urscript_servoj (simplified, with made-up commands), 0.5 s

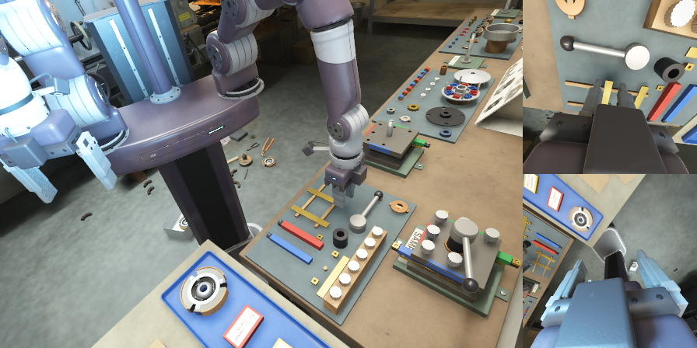R joints 4 -7 11 120 0 56 16, 330 -208 330, 0 0 -100, -34 -94 0, 94. L joints 15 40 20 107 -1 13 7, 397 278 51, -1 0 -100, 36 -93 0, 32. Torso joints 789. Base. Camera 790 -48 613, -71 23 -67, 45 88 -16
right: servoj([0.0730, -0.1244, 0.1887, 2.0991, 0.0011, 0.9773, 0.2732])
right: rq_move(0)
left: servoj([0.2584, 0.7010, 0.3560, 1.8669, -0.0093, 0.2270, 0.1226])
left: rq_move(169)
set_torso([0.789])
set_base([0.000, 0.000, 0.0000])

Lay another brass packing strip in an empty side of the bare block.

left: servoj([0.2611, 0.7576, 0.3757, 1.8316, -0.0121, 0.1852, 0.1231])
set_base([0.000, 0.000, -0.0001])
